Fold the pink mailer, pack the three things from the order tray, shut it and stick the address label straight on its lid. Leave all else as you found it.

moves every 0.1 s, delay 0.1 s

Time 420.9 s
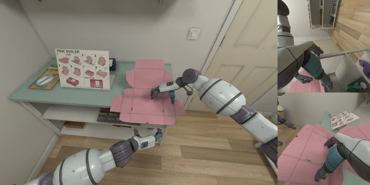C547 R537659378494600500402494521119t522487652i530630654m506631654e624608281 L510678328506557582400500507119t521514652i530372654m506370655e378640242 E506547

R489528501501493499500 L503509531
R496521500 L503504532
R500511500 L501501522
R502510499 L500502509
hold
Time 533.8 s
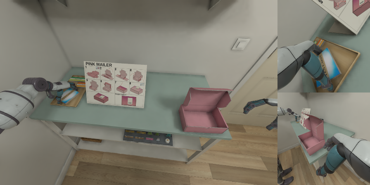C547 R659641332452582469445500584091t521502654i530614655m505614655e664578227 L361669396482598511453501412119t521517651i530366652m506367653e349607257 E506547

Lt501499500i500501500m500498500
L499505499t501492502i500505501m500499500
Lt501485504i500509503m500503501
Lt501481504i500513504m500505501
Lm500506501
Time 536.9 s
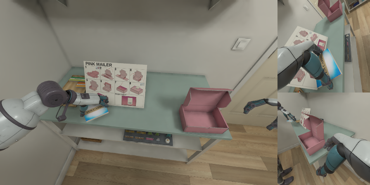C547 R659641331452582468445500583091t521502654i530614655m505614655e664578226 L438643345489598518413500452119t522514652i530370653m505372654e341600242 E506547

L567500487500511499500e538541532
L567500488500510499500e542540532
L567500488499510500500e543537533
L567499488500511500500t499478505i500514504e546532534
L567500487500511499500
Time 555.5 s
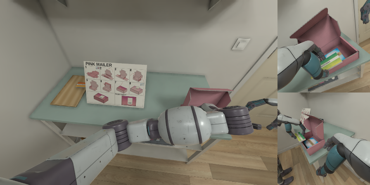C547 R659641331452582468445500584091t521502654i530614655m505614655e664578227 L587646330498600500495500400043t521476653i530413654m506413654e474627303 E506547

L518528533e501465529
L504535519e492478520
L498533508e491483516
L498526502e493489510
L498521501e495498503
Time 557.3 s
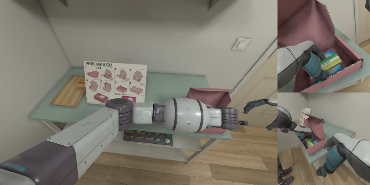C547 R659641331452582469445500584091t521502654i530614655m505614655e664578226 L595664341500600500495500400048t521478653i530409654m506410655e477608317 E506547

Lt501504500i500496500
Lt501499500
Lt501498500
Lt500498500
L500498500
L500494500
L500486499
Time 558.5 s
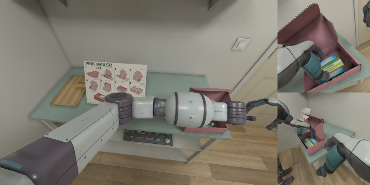C547 R659641331452582469445500584091t521502654i530614655m505614655e664578227 L595651341500600500495500400059t521482653i530403654m506403655e478601322 E506547

hold
hold
L500499501
hold
L499500500
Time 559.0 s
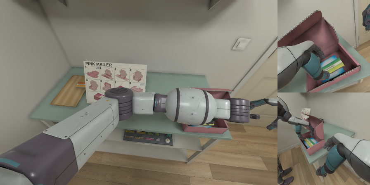C547 R659641331452582469445500584091t521502654i530614655m505614655e664578226 L595649340500600500495500400059t521482653i530403654m506403655e478598323 E506547

hold
hold
L494490476i500499500m500499500
L485482455t500504500i500495500m500495500e494504499
L468483457t500507500i500492500m500492500e479505503
L451490476t500508500i500492500m500492500e462505507
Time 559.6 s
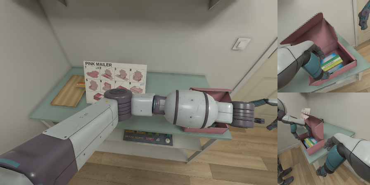C547 R659641331452582468445500584091t521502654i530614655m505614655e664578226 L592645331501600500495500400061t521483653i530401654m506401655e476599323 E506547

L439497491e447507509
L434499499e440504508
L432500501e436502506
L432500500e435500503
L433500502e433498500
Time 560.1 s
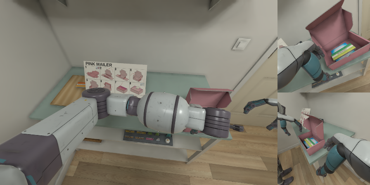C547 R659641331452582469445500584091t521502654i530614655m505614655e664578226 L563642325501600501495501400076t521490653i530394654m506393655e450601326 E506547

L433500506e430495496
L433500510499500500500e428491493
L432501512e425488489
L433500513e425486484
L434499513500499500500e426482479
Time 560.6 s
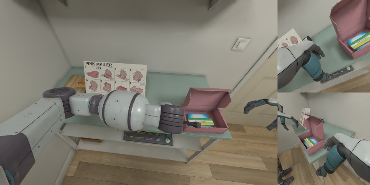C547 R659641331452582469445500584091t521502654i530614655m505614655e664578226 L528642328501600500495500400076t521490653i530394654m506393655e413598324 E506547

L434500512500499499500e426480474
L434501512e427478469
L434500513e429476463
L434499514e432473459
L434500513499500499500e435470454
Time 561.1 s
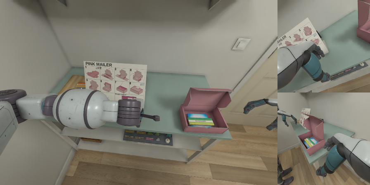C547 R659641331452582469445500584091t521502654i530614655m505614655e664578226 L494642334503600500495500400076t521490653i530394654m506393655e375588309 E506547

L434501512e439469451
L435499512500500499500e445467448
L435500513e451466447
L434500513500500499500e457466445
L434500513e463467445
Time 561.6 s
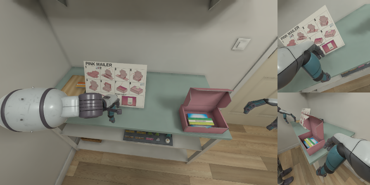C547 R659641331452582469445500584091t521502654i530614655m505614655e664578226 L460642341504600500495500400076t521490653i530394654m506393655e346571283 E506547

L434500513500500499500e468468446
L434499513e474467450
L434501512500500499500
L435499514
L436501515500499498500
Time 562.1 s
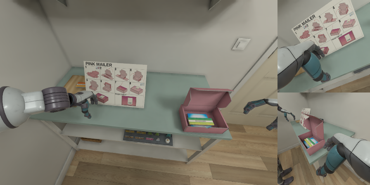C547 R659641331452582469445500584091t521502654i530614655m505614655e664578226 L426642347505600500495500400076t521490653i530394654m506393655e331555257 E506547

L438501519
L441503529
L446505537500500499500
L450506543
L454505546
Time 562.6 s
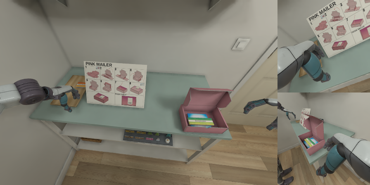C547 R659641331452582469445500584091t521502654i530614655m505614655e664578227 L395644359507600499495500400076t521490653i530394654m506393655e327548246 E506547

L469503553
L486501561501500499500
L496500567e517518548
L497501568e521516552
L497500568
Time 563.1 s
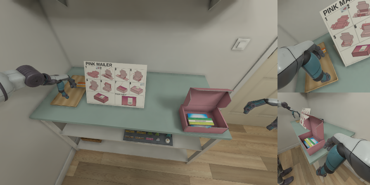C547 R659641331452582468445500584091t521502654i530614655m505614655e664578227 L381645388510600499495499400076t521490653i530394654m506393655e332556261 E506547

L496502566500499500500
L496501566
L497505562501500500500
L499528540e528518536
L500548516e519519519
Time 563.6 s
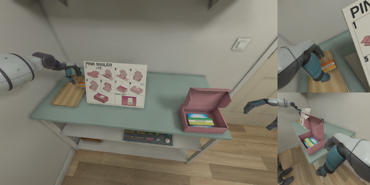C547 R659641331452582468445500583091t521502654i530614655m505614655e664578227 L378646422511599498495499400076t521490653i530394654m506393655e347565288 E506547

L500540501
hold
L501501499
hold
hold
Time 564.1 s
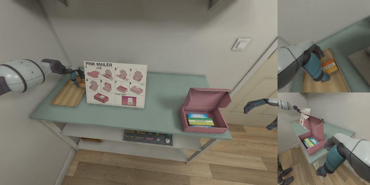C547 R659641331452582469445500584091t521502654i530614655m505614655e664578227 L378659426511599499495500400076t521490653i530393654m506393655e352570294 E506547

hold
L500501500
hold
hold
L501500500
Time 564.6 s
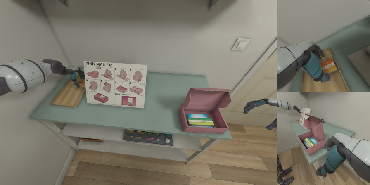C547 R659641331452582468445500584091t521502654i530614655m505614655e664578226 L378660426510599499495500400076t521490653i530393654m506393655e352570293 E506547

hold
hold
L500512499500499500500t500498500i500501500
L501522498t500494500i500504500m500502500
L501524498t500498500i500502500m500501500
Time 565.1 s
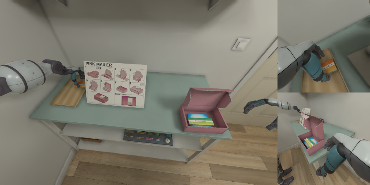C547 R659641331452582469445500584091t521502654i530614655m505614655e664578227 L378661426510599499495500400076t521490653i530394654m506393655e352571294 E506547

L500515501m500502500
L499508500t500502500
L500505499
hold
hold
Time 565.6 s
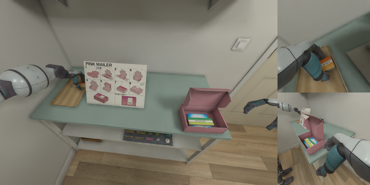C547 R659641331452582469445500584091t521502654i530614655m505614655e664578227 L379668426510599500495501400072t521488653i530396654m506395654e354574294 E506547

Lt500498500i500502500m500502501
Lt500495500i500506500m500505501
Lt500491500i500509500m500508500
Lt500489500i500510500m500511500
Lt500489500i500510500m500512500
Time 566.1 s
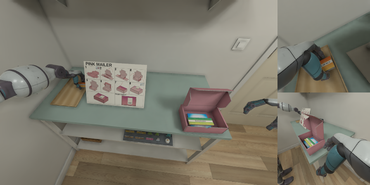C547 R659641331452582469445500584091t521502654i530614655m505614655e664578227 L379668426510599501495501400061t521482653i530403654m506399654e354574294 E506547

Lt500490500i500505500m500511500
Lt500499500i500501500m500499501
Lt501493499i500506499m500499500
L499504499t501486497i500510498m500501499
Lt501484497i500511498
Lt501482497i499514498m500506500
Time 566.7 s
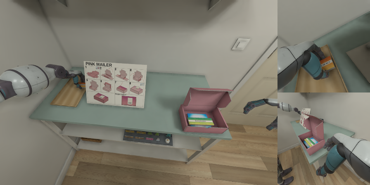C547 R659641331452582469445500584091t521502654i530614655m505614655e664578227 L379668426510599500495500400050t521477653i530408654m506405653e354574294 E506547

L500503500t502483497m500506500
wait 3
L499503499
hold
hold
L500489497
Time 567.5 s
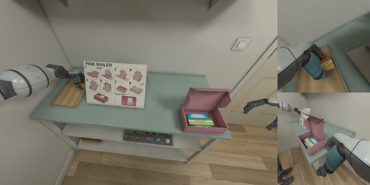C547 R659641331452582469445500584091t521502654i530614655m505614655e664578227 L379668426510599500495501400049t521477653i529408655m506407654e354574294 E506547

L502474493
L505454485e479474483
L508448472e473470473
L506460454e469473461
L504480439
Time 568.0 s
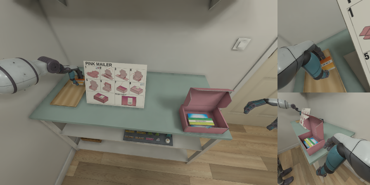C547 R659641331452582469445500584091t521502654i530614655m505614655e664578226 L381649417510600500496501400049t521477653i529408655m506407654e346565287 E506547

L501495431
L501499430
L502497431
L504496431
L515496436
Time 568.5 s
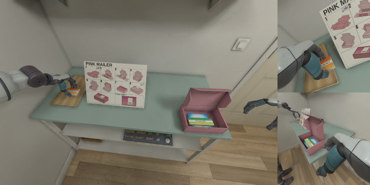C547 R659641331452582469445500584091t521502654i530614655m505614655e664578226 L382646383510600501496501400049t521477653i529408655m506407654e332556260 E506547

L527496442
L541496449
L550496455
L557497462
L561498470
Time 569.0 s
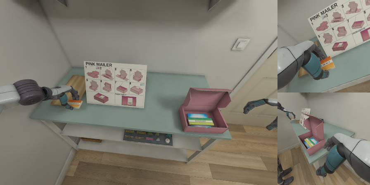C547 R659641331452582469445500584091t521502654i530614655m505614655e664578227 L400643356510600500496501400049t521477653i529408655m506407654e327548245 E506547

L565500478
L567500485e511521537
L569500488e514522544
L569500489
L569500487
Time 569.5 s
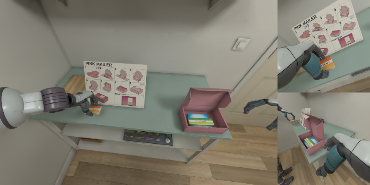C547 R659641331452582468445500584091t521502654i530614655m505614655e664578226 L434642346510599500496500400049t521477653i529408655m506407654e331556258 E506547

L568501487
L568500487e535534554
L569500488e542533556
L569500488e548533555
L569500488e554534552
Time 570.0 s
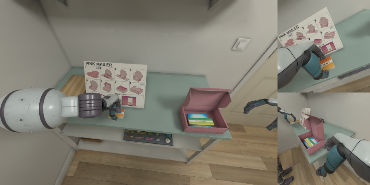C547 R659641331452582468445500583091t521502654i530614655m505614655e664578226 L470642340510599500496500400049t521477653i529408655m506407654e347573285 E506547

L568501487e559533549
L568500487e563531546
L568500487e567528542
L568500487e571526537
L568500488e573524532
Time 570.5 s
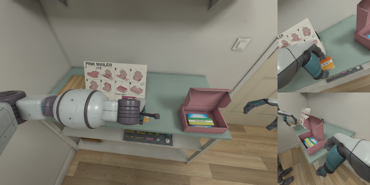C547 R659641331452582468445500583091t521502654i530614655m505614655e664578227 L505643334510599499496500400049t521477653i529408655m506407654e379590310 E506547

L568500488e574521527
L568501488e574518522
L568500488e574514517
L569501490e573512512
L569502493e572509508
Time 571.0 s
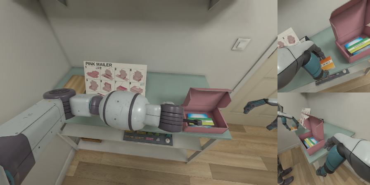C547 R659641331452582468445500584091t521502654i530614655m505614655e664578226 L540643328510600499496500400049t521477653i529408655m506407654e417600324 E506547

L568503494e570507504
L568503495e568505500
L568503496e566502496
L567503501e562499494
L562505516e553495494
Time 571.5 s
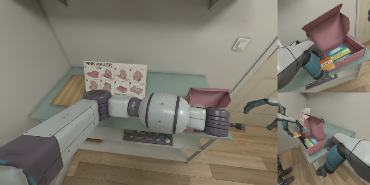C547 R659641331452582468445500584091t521502654i530614655m505614655e664578226 L576644326509600499496499400049t521477653i529408655m506407654e454603325 E506547

L553508531e541492496
L533517538e521495497
L514526534e504503497
L502530522e495509496
L498527509e494511496
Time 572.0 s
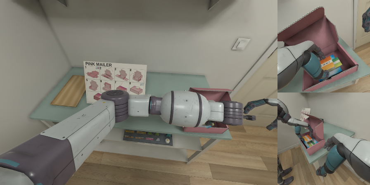C547 R659641331452582468445500584091t521502654i530614655m505614655e664578226 L595653340509600499496499400049t521477653i529408655m506407654e473601323 E506547

L498522502e494509496
L499517500
L499508501
hold
hold
